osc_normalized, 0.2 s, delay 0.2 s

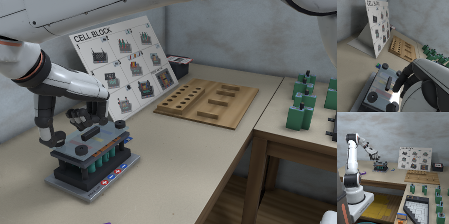R 658 139 135, 11 -4 -99, -1 -100 4, 16, tips 24 40 155, 24 93 157, 9 62 105, -14 57 94, -30 55 84. Base. Camera 173 497 469, 51 -74 -44, -83 -56 0

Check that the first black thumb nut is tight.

[0.058, 0.006, 0.005, -0.002, -0.003, 0.209, 0.76, 0.000, 0.000, 0.000, 0.000, 0.000, 0.000, 0.000, 0.000, 0.000, 0.000, 0.000, 0.000, 0.000, 0.000, 0.000, 0.000, 0.000, 0.000]
